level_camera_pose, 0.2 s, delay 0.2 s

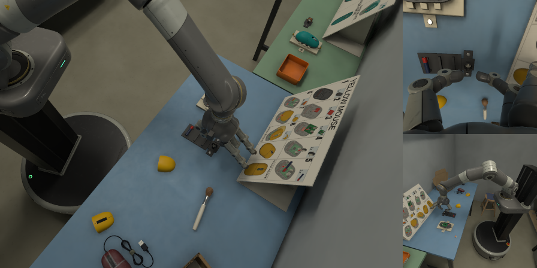R 125 811 359, 6 100 -4, 85 -7 -53, 24, tips 0 -25 158, 30 125 157, 0 23 160, -30 125 157. Camera 861, 8 90 43, 100 -9 0
R531703340506600496585493447024t500500500i500500500m500500500r500500500

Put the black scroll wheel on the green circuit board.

R531708340506600496584493447024i500500501m500500501
